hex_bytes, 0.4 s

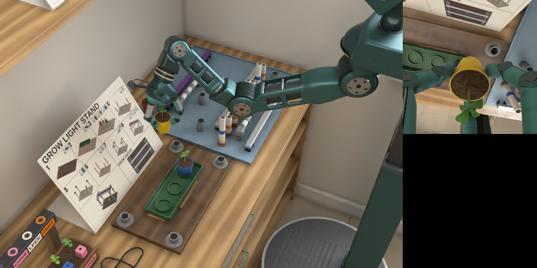R -124 1099 1152, -1 100 0, 68 0 73, 47, tips 0 -32 152, 28 16 152, -27 16 153. Base. Camera 1327, 0 71 70, 100 0 0

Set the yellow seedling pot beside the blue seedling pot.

4AE5C79E28007FE5A5C72800800800800800800800800800800800800
